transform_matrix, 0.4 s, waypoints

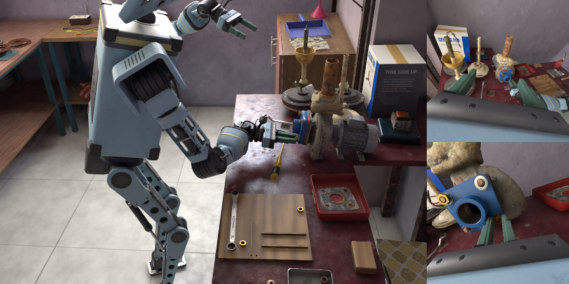R 567 -148 833, 91 -38 -15, -39 -92 -6, 18. L 491 167 1180, 64 -67 -39, -72 -69 0, 90. Base. Camera -49 -1456 1773, 18 82 -55, 97 -25 -6
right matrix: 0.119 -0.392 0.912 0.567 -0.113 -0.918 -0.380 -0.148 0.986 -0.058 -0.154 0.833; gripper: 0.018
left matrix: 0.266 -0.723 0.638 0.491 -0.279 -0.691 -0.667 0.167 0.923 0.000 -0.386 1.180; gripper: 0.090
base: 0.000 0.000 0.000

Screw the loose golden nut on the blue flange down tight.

right matrix: -0.236 -0.340 0.911 0.567 -0.787 -0.483 -0.384 -0.147 0.571 -0.807 -0.153 0.833; gripper: 0.014
left matrix: 0.265 -0.722 0.640 0.491 -0.274 -0.692 -0.668 0.167 0.925 0.002 -0.381 1.180
